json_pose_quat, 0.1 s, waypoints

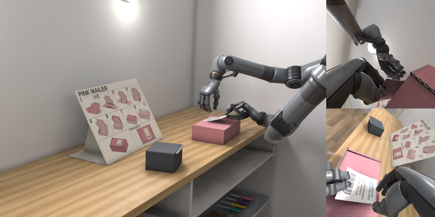R 665 -46 973, -6 -17 -98, 35 92 -18, 24, tips 16 26 124, 25 67 125, 6 67 125, -14 67 121. L 572 -31 957, 79 53 -32, -37 -1 -93, 0, tips 16 -39 123, 24 -52 124, 6 -53 125, -14 -43 56. Base. Camera -142 1747 1406, 50 -84 -22, -85 -52 2
{"right": {"position": [0.665, -0.046, 0.973], "rotation": [0.015, -0.182, -0.979, 0.090], "gripper": 0.024, "thumb": [0.016, 0.026, 0.124], "index": [0.025, 0.067, 0.125], "middle": [0.006, 0.067, 0.125], "ring": [-0.014, 0.067, 0.121]}, "left": {"position": [0.572, -0.031, 0.957], "rotation": [0.540, -0.675, 0.451, -0.223], "gripper": 0.000, "thumb": [0.016, -0.039, 0.123], "index": [0.024, -0.052, 0.124], "middle": [0.006, -0.053, 0.125], "ring": [-0.014, -0.043, 0.056]}, "base": [0.000, 0.000, 0.000]}

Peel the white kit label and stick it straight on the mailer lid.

{"right": {"position": [0.662, -0.043, 0.958], "rotation": [0.017, -0.186, -0.978, 0.091], "thumb": [0.017, 0.026, 0.124], "middle": [0.006, 0.067, 0.124]}, "left": {"rotation": [0.543, -0.677, 0.444, -0.221], "thumb": [0.017, -0.045, 0.121], "index": [0.024, -0.049, 0.123], "middle": [0.006, -0.051, 0.124], "ring": [-0.013, -0.043, 0.056]}}
